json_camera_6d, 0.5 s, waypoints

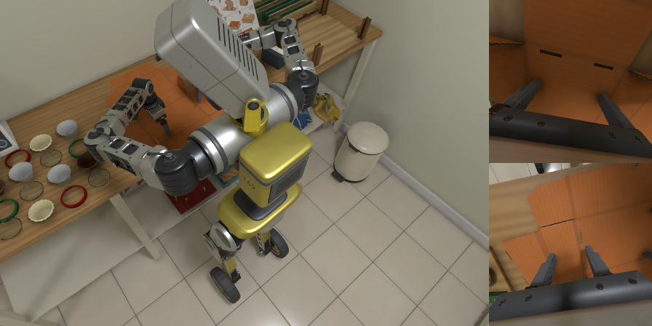R -165 -275 1317, -16 58 80, -76 45 -48, 55. L -346 -164 1286, 6 49 87, -64 -65 41, 110. Base. Camera 1007, 2 -55 -84
{"right": {"position": [-0.165, -0.275, 1.317], "rotation": [0.633, 0.684, -0.363, -0.757, 0.447, -0.477], "gripper": 0.055}, "left": {"position": [-0.346, -0.164, 1.286], "rotation": [-0.768, 0.579, -0.275, -0.638, -0.650, 0.413], "gripper": 0.110}, "base": [0.000, 0.000, 0.000]}

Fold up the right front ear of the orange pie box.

{"right": {"position": [-0.099, -0.224, 1.329], "rotation": [0.636, 0.653, -0.410, -0.768, 0.490, -0.412], "gripper": 0.055}, "left": {"position": [-0.346, -0.155, 1.300], "rotation": [-0.767, 0.583, -0.269, -0.639, -0.649, 0.413], "gripper": 0.110}, "base": [0.000, 0.000, 0.000]}
